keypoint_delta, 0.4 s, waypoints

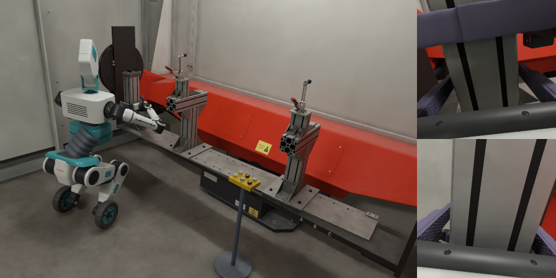R -618 822 2516, -79 0 62, 62 0 79, 128. L -570 912 2498, 69 6 72, 72 0 -70, 128. Base. Camera 1043, 3 41 91, 100 -7 0

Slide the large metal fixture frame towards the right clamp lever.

R502500497510500545545500512 L536509454441488615371489498 B500500500
